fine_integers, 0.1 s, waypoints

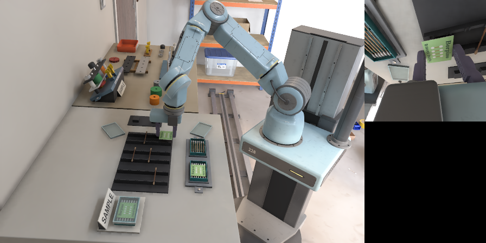R 435 -238 42, 0 -1 -100, 64 -77 1, 45. Camera 1060 328 639, -64 -54 -54, -67 74 5
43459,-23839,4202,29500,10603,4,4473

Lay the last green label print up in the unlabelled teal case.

42198,-20944,5202,29446,10776,23,4386
